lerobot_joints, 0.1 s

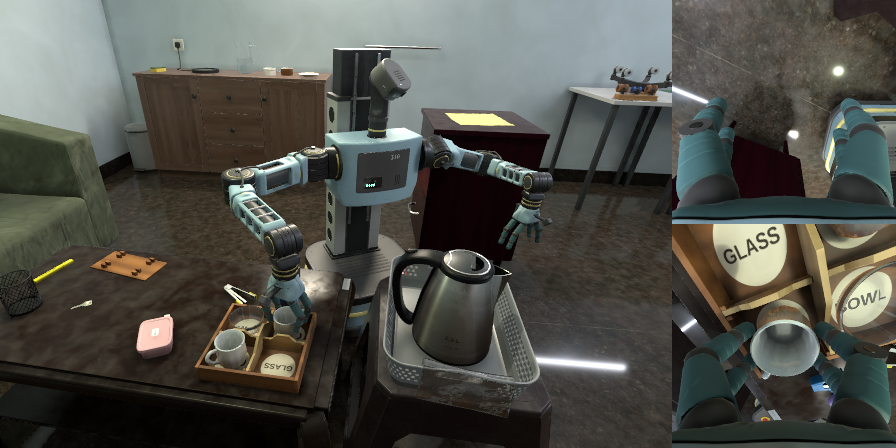R joints 90 72 -92 87 -90 87 -26, 483 -437 484, 0 0 -100, -75 -66 0, 60, tips 19 -37 131, 19 39 131, -19 38 131, -19 -36 131. L joints -28 71 32 116 76 -99 106, 354 445 463, 0 0 -100, 0 -100 0, 112, tips 19 66 131, 19 -66 131, -19 -66 131, -19 66 131. Torso joints 233. Base. Camera 1157 -583 1117, -82 33 -47, 36 93 2
{"right_j1.pos": 89.7, "right_j2.pos": 72.0, "right_j3.pos": -92.4, "right_j4.pos": 86.9, "right_j5.pos": -89.9, "right_j6.pos": 87.4, "right_j7.pos": -26.4, "right_grip.pos": 54, "right_thumb_x.pos": 18.9, "right_thumb_y.pos": -37.3, "right_thumb_z.pos": 130.8, "right_index_x.pos": 18.6, "right_index_y.pos": 39.0, "right_index_z.pos": 131.0, "right_middle_x.pos": -18.6, "right_middle_y.pos": 37.6, "right_middle_z.pos": 130.9, "right_ring_x.pos": -18.6, "right_ring_y.pos": -36.3, "right_ring_z.pos": 131.0, "left_j1.pos": -28.2, "left_j2.pos": 70.8, "left_j3.pos": 31.7, "left_j4.pos": 116.4, "left_j5.pos": 75.7, "left_j6.pos": -99.2, "left_j7.pos": 105.6, "left_grip.pos": 100, "left_thumb_x.pos": 18.6, "left_thumb_y.pos": 66.1, "left_thumb_z.pos": 131.0, "left_index_x.pos": 18.6, "left_index_y.pos": -66.1, "left_index_z.pos": 131.0, "left_middle_x.pos": -18.6, "left_middle_y.pos": -66.1, "left_middle_z.pos": 131.0, "left_ring_x.pos": -18.6, "left_ring_y.pos": 66.1, "left_ring_z.pos": 131.0, "t1.pos": 232.8, "forward.pos": 0.0, "left.pos": 0.0, "turn_left.pos": 0.0}

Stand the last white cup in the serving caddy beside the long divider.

{"right_j1.pos": 89.7, "right_j2.pos": 72.0, "right_j3.pos": -92.4, "right_j4.pos": 86.9, "right_j5.pos": -89.9, "right_j6.pos": 87.4, "right_j7.pos": -26.4, "right_grip.pos": 66, "right_thumb_x.pos": 18.9, "right_thumb_y.pos": -45.1, "right_thumb_z.pos": 130.8, "right_index_x.pos": 18.6, "right_index_y.pos": 44.0, "right_index_z.pos": 131.0, "right_middle_x.pos": -18.6, "right_middle_y.pos": 44.6, "right_middle_z.pos": 130.9, "right_ring_x.pos": -18.6, "right_ring_y.pos": -44.3, "right_ring_z.pos": 131.1, "left_j1.pos": -28.2, "left_j2.pos": 70.8, "left_j3.pos": 31.6, "left_j4.pos": 116.4, "left_j5.pos": 75.7, "left_j6.pos": -99.2, "left_j7.pos": 105.6, "left_grip.pos": 100, "left_thumb_x.pos": 18.6, "left_thumb_y.pos": 66.1, "left_thumb_z.pos": 131.0, "left_index_x.pos": 18.6, "left_index_y.pos": -66.1, "left_index_z.pos": 131.0, "left_middle_x.pos": -18.6, "left_middle_y.pos": -66.1, "left_middle_z.pos": 131.0, "left_ring_x.pos": -18.6, "left_ring_y.pos": 66.2, "left_ring_z.pos": 131.0, "t1.pos": 232.7, "forward.pos": 0.0, "left.pos": -0.2, "turn_left.pos": 0.0}
